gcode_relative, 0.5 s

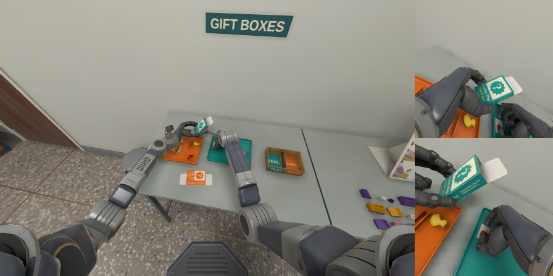R 631 -44 -2, 5 26 -97, 97 -23 -1, 11, tips 17 29 105, 17 67 106, 6 44 68, -10 40 60, -21 39 55. L 668 53 79, 26 -91 -32, -96 -27 -2, 51, tips 15 -13 124, 23 -79 125, 6 -79 125, -10 -43 56, -22 -41 51. Base. Head 0 49. Camera 112 1 648, 66 0 -75, 0 -100 0

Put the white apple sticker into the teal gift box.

T1 G91 G1 X1.6 Y0.8 Z4.4 A0.1 B-0.3 C0.0 S5.7
T1 M100 (thumb) 0.7 3.0 -0.3
T1 M100 (index) 0.5 -3.1 0.0
T1 M100 (middle) 0.0 1.0 -2.7
T1 M100 (ring) -0.8 1.8 -1.8
T1 M100 (little) -0.6 1.1 -1.5
T2 G91 G1 X0.0 Y0.0 Z0.0 A0.0 B0.0 C0.0 S36.0
